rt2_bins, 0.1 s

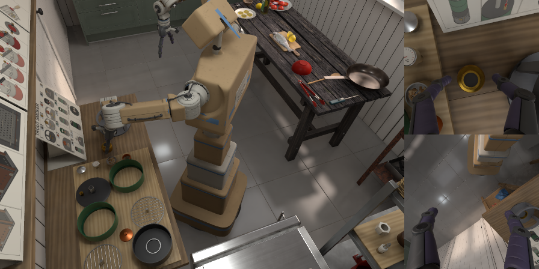R 371 -174 1237, 0 0 -100, 0 100 0, 126, tips 0 -74 146, 0 74 147. L 479 359 935, 29 19 -94, 55 -84 0, 79, tips 0 48 146, 0 -47 146. Base. Camera -332 1029 2148, 24 -60 -77, -92 -39 2

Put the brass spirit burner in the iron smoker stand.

0 128 128 128 128 128 128 0 128 128 128 128 128 128 128 128 127 128 128 128 141 128 128 128 128 129 128 128 128 128
